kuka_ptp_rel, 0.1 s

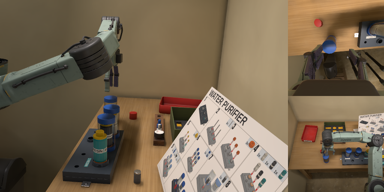R joints 27 111 -74 104 114 -100 103, 619 223 172, 0 0 -100, -36 -93 0, 77. Torso joints 607. Base. Camera 530 -863 459, 20 94 -29, 98 -20 4

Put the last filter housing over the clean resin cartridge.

PTP_REL {A1 -1.03, A2 -0.54, A3 -0.59, A4 -0.21, A5 -0.79, A6 0.35, A7 -0.95}
